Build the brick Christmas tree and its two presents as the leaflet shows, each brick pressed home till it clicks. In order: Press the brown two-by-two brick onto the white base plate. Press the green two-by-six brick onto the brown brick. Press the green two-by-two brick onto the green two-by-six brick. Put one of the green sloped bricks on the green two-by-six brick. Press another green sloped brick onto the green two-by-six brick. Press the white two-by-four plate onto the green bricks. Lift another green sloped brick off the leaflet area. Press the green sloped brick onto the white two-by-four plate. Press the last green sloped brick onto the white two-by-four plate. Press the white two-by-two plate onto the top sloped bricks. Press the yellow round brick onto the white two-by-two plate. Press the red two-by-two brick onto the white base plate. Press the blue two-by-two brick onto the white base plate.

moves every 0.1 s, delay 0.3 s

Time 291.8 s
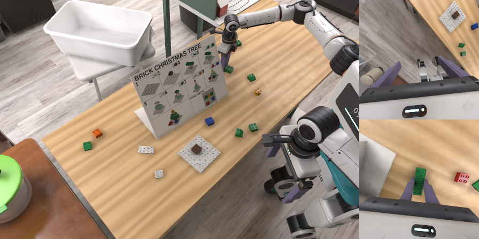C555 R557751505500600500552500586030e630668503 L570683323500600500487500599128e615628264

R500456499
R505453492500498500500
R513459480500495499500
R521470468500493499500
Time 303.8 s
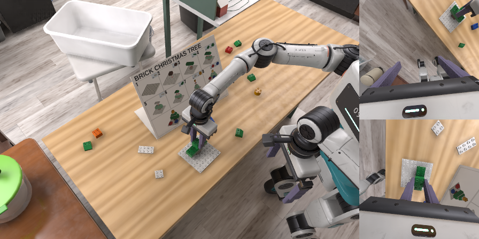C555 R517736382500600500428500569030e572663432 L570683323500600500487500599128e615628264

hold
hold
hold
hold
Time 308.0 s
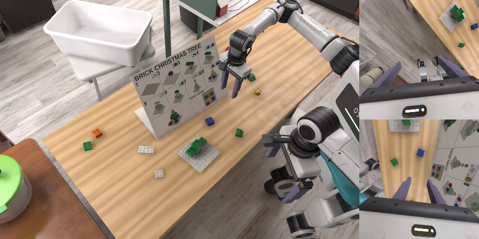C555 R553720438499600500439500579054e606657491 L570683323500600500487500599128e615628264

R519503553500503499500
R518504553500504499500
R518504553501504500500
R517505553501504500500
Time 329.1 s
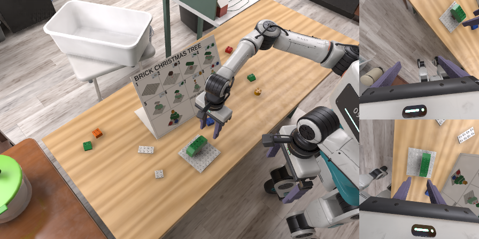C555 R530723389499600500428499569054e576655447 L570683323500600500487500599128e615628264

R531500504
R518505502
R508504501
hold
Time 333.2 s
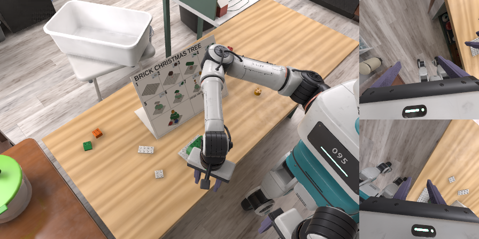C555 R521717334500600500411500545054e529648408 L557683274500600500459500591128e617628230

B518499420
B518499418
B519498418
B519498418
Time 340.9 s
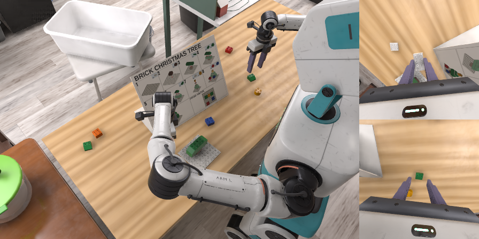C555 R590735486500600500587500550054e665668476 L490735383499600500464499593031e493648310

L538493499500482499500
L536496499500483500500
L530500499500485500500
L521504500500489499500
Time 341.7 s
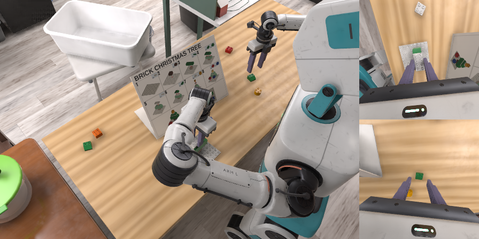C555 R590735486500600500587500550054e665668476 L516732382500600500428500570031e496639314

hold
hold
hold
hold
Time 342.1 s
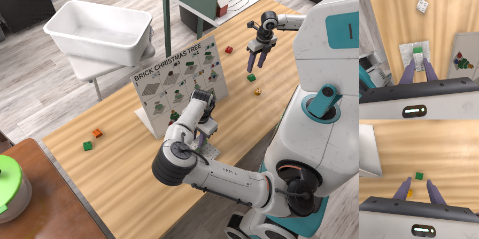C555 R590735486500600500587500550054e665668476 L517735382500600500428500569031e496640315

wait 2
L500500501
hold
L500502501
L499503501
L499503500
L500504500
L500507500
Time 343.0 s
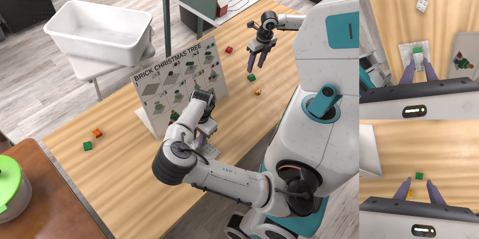C555 R590735486500600500587500550054e665668476 L517735382500600500428500569031e496641315

L500510500
L500514500
L500516500
L500509500
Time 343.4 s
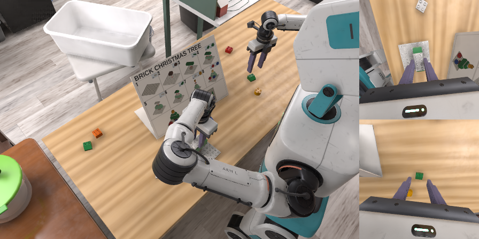C555 R591735486500600500587500550054e665667476 L517735382499600500428500569031e496641315

L500502500
L500501500
hold
hold
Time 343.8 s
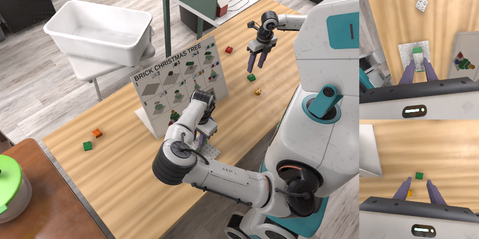C555 R591735486500600500587500550054e665668476 L517736382500600500428500569031e496642316

hold
L500501500500500500523
hold
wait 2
L500498500
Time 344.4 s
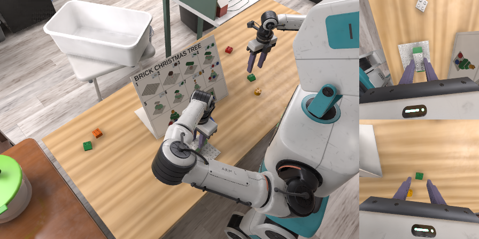C555 R590735486500600500587500550054e665668476 L517736382500600500428500569031e496642315

L500491500
L498482500500499499500
L487479501503495497500e501493484
L475481502506490495500
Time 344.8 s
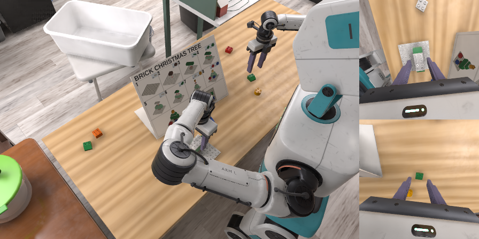C555 R590735486500600500587500550054e665668476 L517736382500600500428500569054e496642315

L467487502507487494500
L464494502508486494500
L462499502509485495500
L462500502509485495500
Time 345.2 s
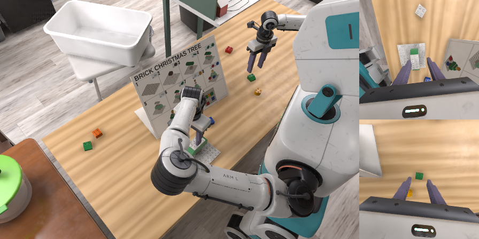C555 R590735486500600500587500550054e665668476 L509727383505600506421500562054e496639309

L462501503509485496500
L462502503510485496500
L462503503510486497500
L461504503510486498500e500509486
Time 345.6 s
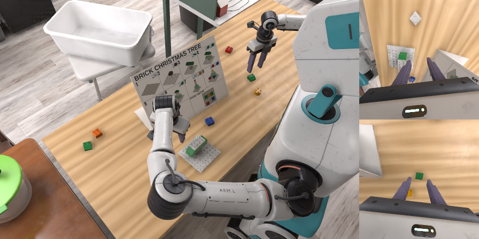C555 R590735486500600500587500550054e665668476 L493726384510597521410500543054e494645298

L460503503510485498500e500510487
L460503502510485498500e500513487
L460504502511485499500e500512489
L460505503511485500500e500512491
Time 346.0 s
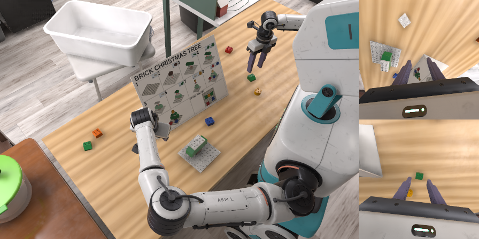C555 R590735486500600500587500550054e665668476 L474728385508592539402501519054e493652289

L460505503511485501500
L459505502511485501500
L458505502511486502500
L458506501510486502500
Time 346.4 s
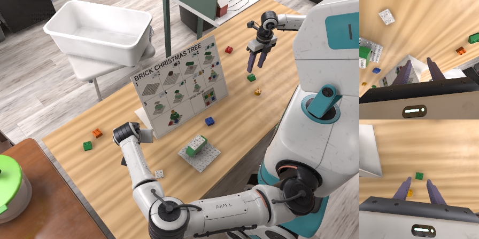C555 R590735486500600500587500550054e665668476 L459730386500585552400501500054e493657286

L459506501510485503500
L459506501510485503500
L458506501510485504500
L457506501510485505500
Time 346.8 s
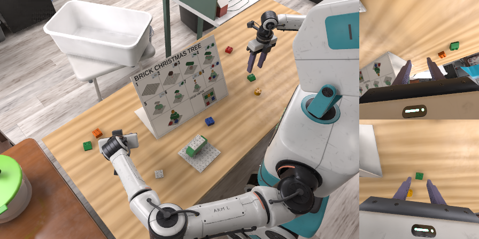C555 R590735486500600500587500550054e665668476 L440732387486576564402501478054e492663285

L458507500510485505500
L458508500510485505500
L459509500509485506500
L462510500508487506500
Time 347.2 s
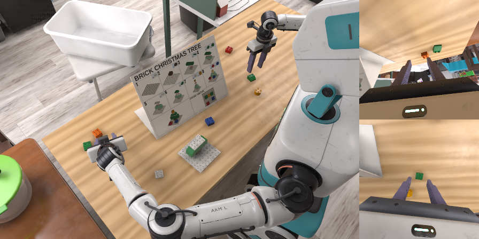C555 R590735486500600500587500550054e665668476 L422735387467565569410500457054e492669286

L471510500506490505500
L480510500504493504500
L490505501502496502500
L497502500
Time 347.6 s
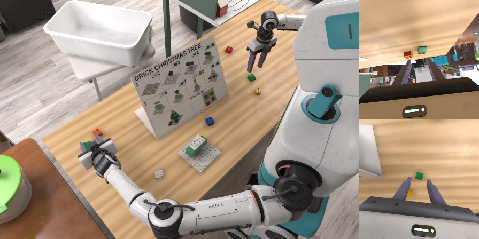C555 R590735486500600500587500550054e665668476 L405739387449553568420501440054e491677292

hold
hold
hold
L500500501500502500503
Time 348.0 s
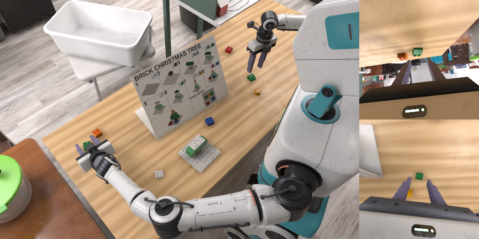C555 R590735486500600500587500550054e665668476 L401741387445550567423500436054e492681295

L500500501500505500500
L499502501500508500500
L499504501500510500500
L499510500500510500500
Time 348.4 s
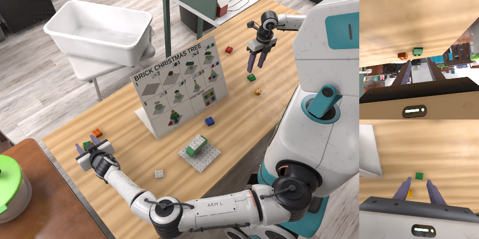C555 R590735486500600500587500550054e665668476 L402741387446550568422500438054e492682295

L499516500500508501500
L500519501500505501500
L501516501
L500509500
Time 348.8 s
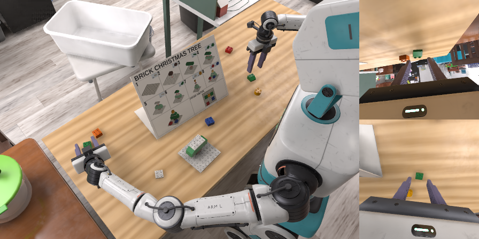C555 R590735486500600500587500550054e665668476 L401745388457550575413500450057e494693302

hold
hold
L500500500
L500500500500500500460
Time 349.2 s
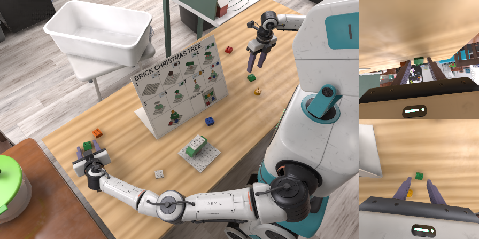C555 R590735486500600500587500550054e665668476 L401749388458550576412500452057e495695306

L500501500500500500460
L500500500500500500460
L500500500500500500460
L500500499500500500468
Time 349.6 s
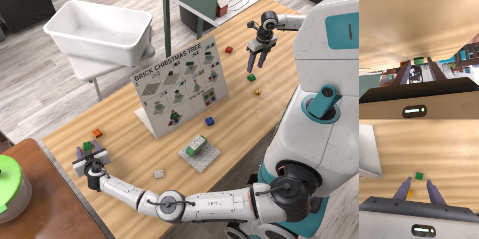C555 R590735486500600500587500550054e665668476 L401749388458550576412500452057e495695306

L500500500
L500498500
L501490500
L503481500
L513477499
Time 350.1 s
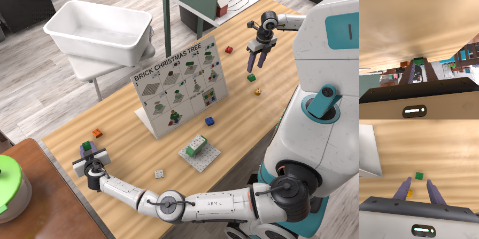C555 R590735486500600500587500550054e665668476 L401749388458550576412500452031e495695306

L524478499
L533480498
L543484499
L547489499
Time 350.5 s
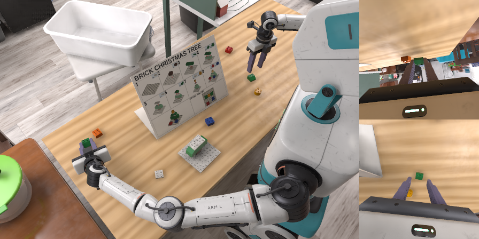C555 R590735486500600500587500550054e665668476 L403743388458550576413500451031e494691298

L538495499
L526498500e500477492
L523500502500501499500e501488493
Re499500500 L522501501e505506488
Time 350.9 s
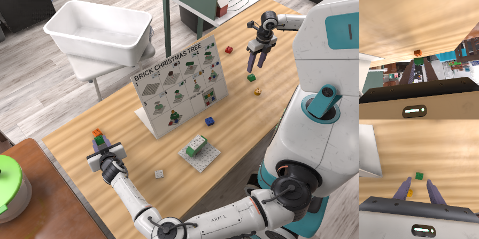C555 R590735486500600500587500550054e665668476 L420736387457549576413499451031e494679280

L520500499e507517485
L525502498e510524483
L538505499e515529478
L545510498
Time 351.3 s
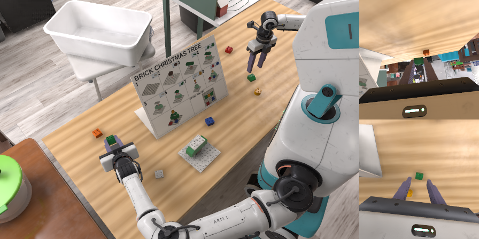C555 R590735486500600500587500550054e665668476 L432736386458550576412500452031e496676274

L545517497
L536523498
R500500500 L521524500
L508521501
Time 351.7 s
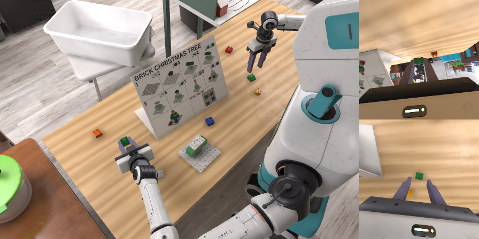C555 R590735486500600500587500550054e665668476 L448739385458550576413500452031e503688265

L502514501
L499507500
hold
hold
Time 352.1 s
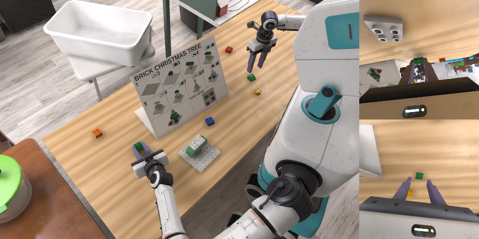C555 R590735486500600500587500550054e665668476 L456747385458549576412500452031e506694264

L501500500
hold
L500500500500500500523
hold
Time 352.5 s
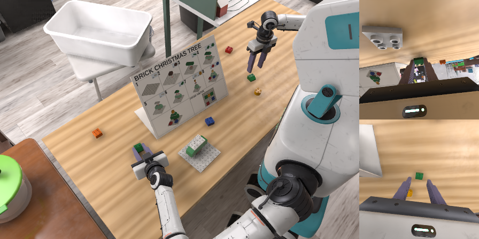C555 R590735486500600500587500550054e665668476 L456749385458550576412500452031e506695265

hold
hold
hold
hold
L500496500
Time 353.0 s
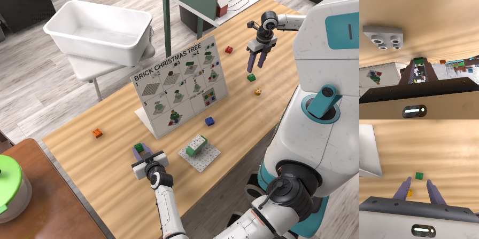C555 R590735486500600500587500550054e665668476 L456749385458550576412500452047e506695265

L500487500
L499479500497499498500
L498476500491499495500
L499479501486500493500
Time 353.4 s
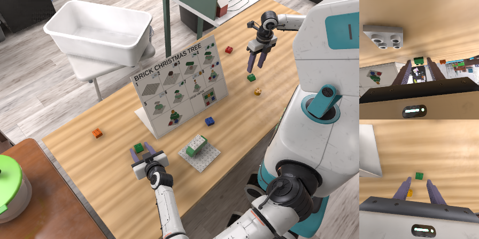C555 R590735486500600500587500550054e665668476 L456749385458549576412500452054e506695264

L500486501484500491500
L501493501483500490500
L501497500483501490500
L501498500483501491500
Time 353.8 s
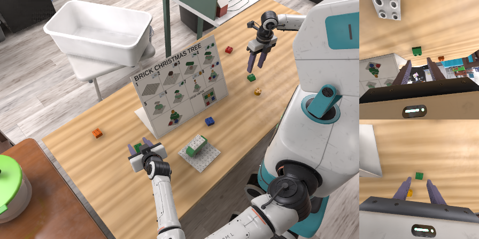C555 R590735486500600500587500550054e665668476 L455739385461560569413500451054e501686267

L500500500483500491500
L500501500483499491500
L500502499483500491500
L501502499483500490500
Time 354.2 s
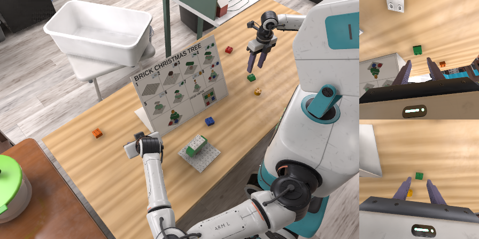C555 R590735486500600500587500550054e665668476 L456737385471581552412500452054e495679278

L500503499483500491500
L500504499484500491500
L500506499484500491500
L501508499485500493500
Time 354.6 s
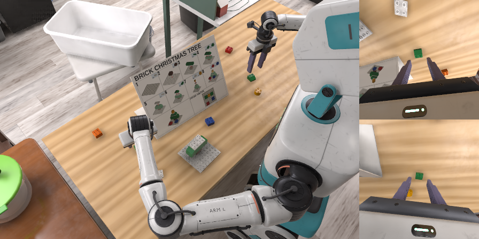C555 R590735486500600500587500550054e665668476 L456738385484594529412500452054e491675294

L501509500489500495500
L500508499493499497500
L500505499
hold
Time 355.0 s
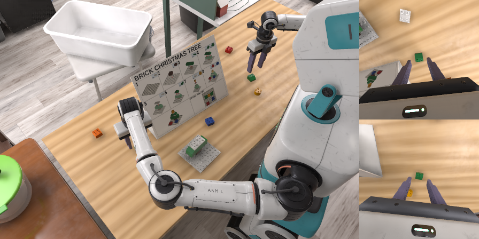C555 R590735486500600500587500550054e665668476 L456741385498600504412500452054e491673316

hold
hold
hold
L499507501
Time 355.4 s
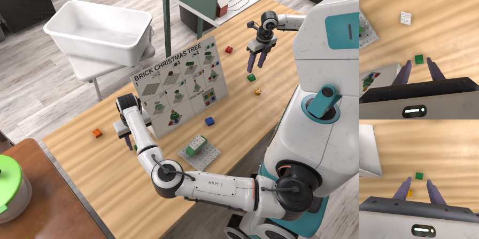C555 R590735486500600500587500550054e665668476 L456743384500600500413500451054e492673318

L499514501
L499518500
L499517500
L499513500
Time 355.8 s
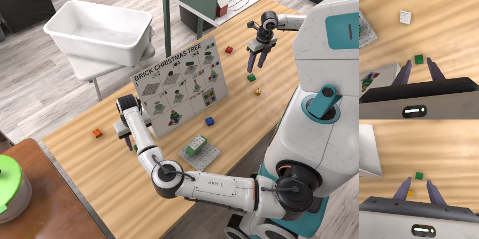C555 R590735486500600500587500550054e665668476 L456745385500600500413500451054e492674318

L500509500
hold
hold
hold
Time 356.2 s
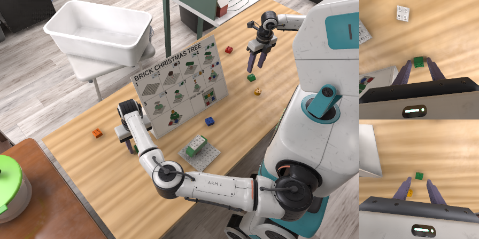C555 R590735486500600500587500550054e665668476 L456751385500600500413500451054e492677319

L500500500500500500460
L500500500500500500460
L500500500500500500460
L500500500500500500460
L500500500500500500490
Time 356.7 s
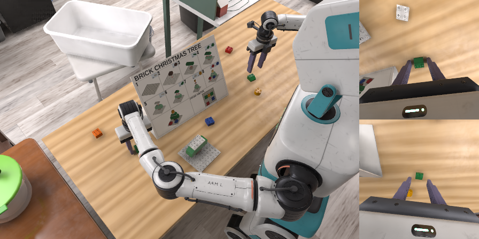C555 R590735486500600500587500550054e665668476 L456752385500600500413500451054e492677319

L500500500500500500490
L500498500500500500490
L501491500500501500500
L503482500500502500500
L512476499500507500500
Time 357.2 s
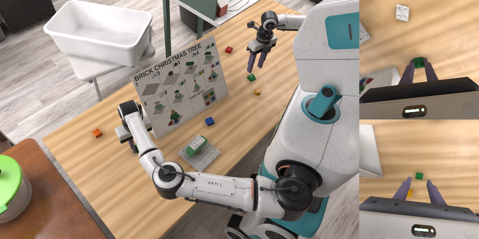C555 R590735486500600500587500550054e665668476 L456752385500600500413500451031e492677319

L521474498500513499500
L527477497500517499500
L529482497499518499500
L529486498499518499500
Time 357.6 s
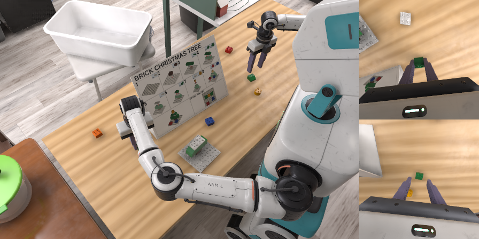C555 R590735486500600500587500550054e665668476 L460744385499600500409499458031e492674317

L528488498500518499500
L528490498500518499500
L529491497500518500500
L529492497500518500500
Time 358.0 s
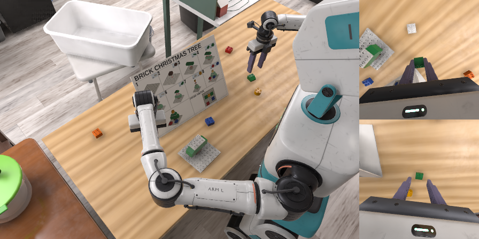C555 R590735486500600500587500550054e665668476 L473735383500600500401500488031e490670310

L529493498499518499500
L528494498499518499500
L528494498500518499500
L528494497500518499500
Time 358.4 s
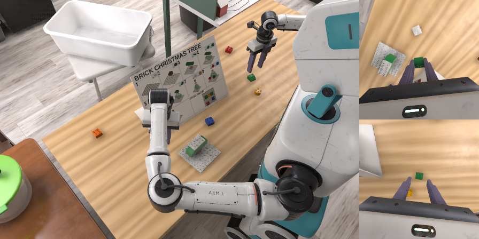C555 R590735486500600500587500550054e665668476 L484732382499600501401499512031e490669307

L529495498500518499500
L529497498500518500500
L529498498500518500500
L528499498500518499500
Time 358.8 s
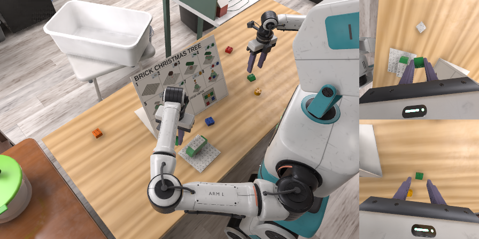C555 R590735486500600500587500550054e665668476 L497729381500600500408500538031e490668306

L525501498499516499500
L519505498499512500500
L513507499500508500500
L506507500
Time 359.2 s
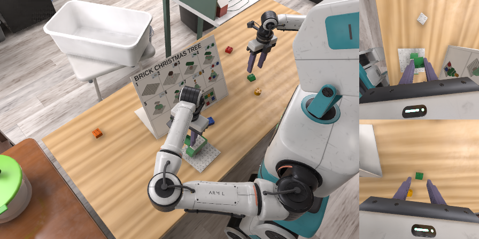C555 R590735486500600500587500550054e665668476 L510729380500600500423500564031e490668308

L502506500
L500505500
L500503500
hold
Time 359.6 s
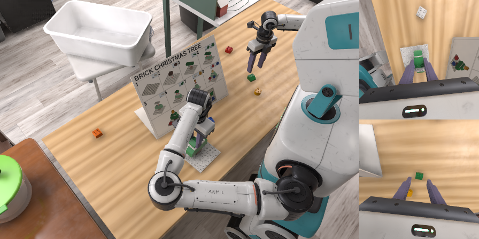C555 R590735486500600500587500550054e665668476 L514731380500600500428500569031e490669309

hold
L500500500
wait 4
L500501500
L500502500
L500503500
L500504500
